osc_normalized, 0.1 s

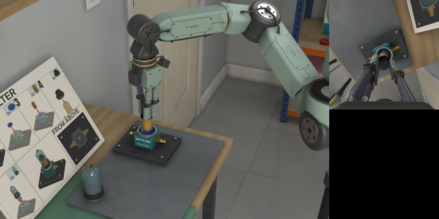R 689 -169 145, 0 0 -100, 63 -78 0, 23. Base. Camera 697 993 890, -4 -84 -54, -100 6 -1

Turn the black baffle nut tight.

[0.000, 0.000, 0.000, 0.000, 0.000, 0.012, 0.36, 0.000, 0.000, 0.000]
